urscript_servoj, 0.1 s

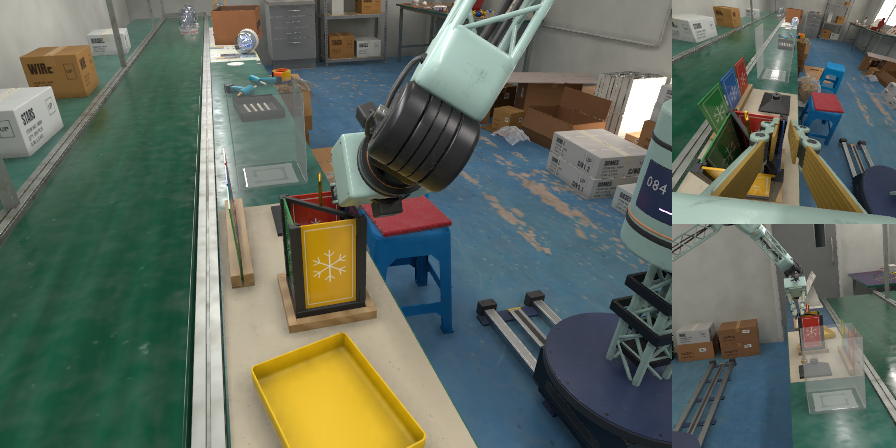R joints -21 58 83 -53 75 -37, 874 45 205, 0 -82 -57, -100 0 0, 19. Torso joints 160. Base. Camera 1063 739 551, -20 -85 -49, -97 24 -2
servoj([-0.3661, 1.0207, 1.4512, -0.9209, 1.3087, -0.6454])
rq_move(228)
set_torso([0.160])
set_base([0.000, 0.000, 0.0000])

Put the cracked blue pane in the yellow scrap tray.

servoj([-0.3654, 1.0204, 1.4581, -0.9227, 1.2953, -0.6408])
set_base([0.000, 0.000, -0.0001])
